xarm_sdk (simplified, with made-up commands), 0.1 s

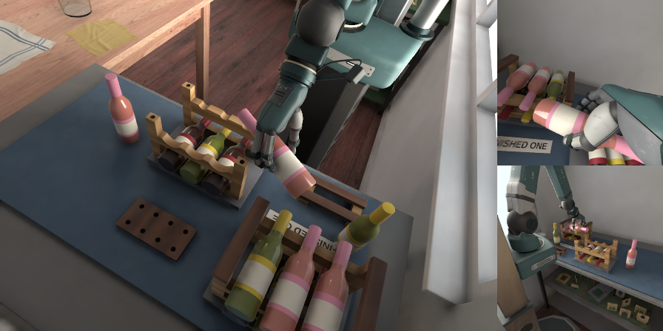R 492 119 1019, 6 32 -94, 98 -21 -1, 45, tips 15 15 125, 24 75 125, 6 75 126. Base. Camera 815 226 1427, -53 -27 -81, -61 78 13
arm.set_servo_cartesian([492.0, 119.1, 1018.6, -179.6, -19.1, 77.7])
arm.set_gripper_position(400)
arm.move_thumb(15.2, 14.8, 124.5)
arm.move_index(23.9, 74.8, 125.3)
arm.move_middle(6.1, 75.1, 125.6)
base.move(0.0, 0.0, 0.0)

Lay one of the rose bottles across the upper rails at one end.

arm.set_servo_cartesian([493.6, 91.3, 1020.2, -172.4, -24.4, 61.1])
arm.set_gripper_position(270)
arm.move_thumb(17.2, 44.8, 117.4)
arm.move_index(22.5, 60.5, 122.4)
arm.move_middle(5.6, 59.8, 121.1)
base.move(-0.1, 0.0, 0.0)
